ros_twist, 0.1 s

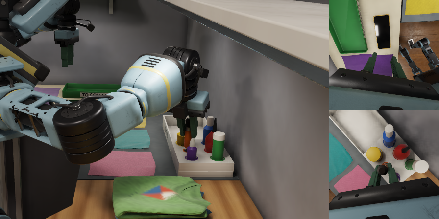R 507 -449 871, 34 20 -92, 53 -85 1, 20. L 454 222 940, 0 0 -100, -71 -71 0, 40. Base. Camera -166 -1295 1239, 55 79 -28, 83 -56 5

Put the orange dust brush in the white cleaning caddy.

right_twist: {linear: {x: 0.007, y: -0.009, z: -0.010}, angular: {x: 0.07, y: 0.06, z: 0.09}}
right_gripper: {position: 0.000}
left_twist: {linear: {x: 0.000, y: 0.000, z: 0.000}, angular: {x: 0.00, y: 0.00, z: 0.00}}
left_gripper: {position: 0.040}
cmd_vel: {linear: {x: 0.000, y: 0.000}, angular: {z: 0.00}}
